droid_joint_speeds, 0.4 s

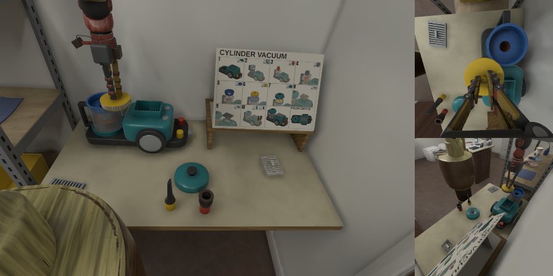R joints 6 26 33 79 0 43 93, 647 -68 264, -2 0 -100, 99 -16 -2, 16. Torso joints 371. Camera -117 -231 703, 73 -18 -65, -18 -98 8

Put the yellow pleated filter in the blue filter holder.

[-0.21, 0.36, -0.21, -0.44, 0.00, 0.28, 0.21, 1.00, 0.000]
